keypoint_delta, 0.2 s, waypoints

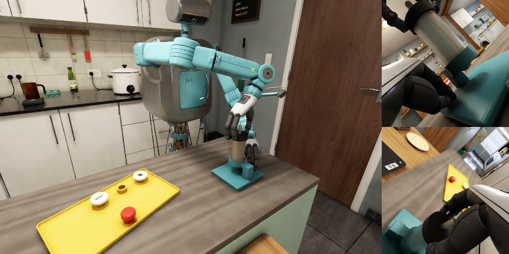R 174 266 621, 0 100 -1, -83 0 -56, 54, tips 15 10 124, 24 79 126, 5 79 126. L 237 410 635, -2 78 -62, 2 62 78, 0, tips 13 -48 122, 22 -51 126, 4 -51 127. Base. Camera 437, 0 36 93, 100 -1 0

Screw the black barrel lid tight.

R501500498498500511500500494t500498500i500501500m500503500 L501506500501501502501501502t503501501i499507497m501505498 B500500500
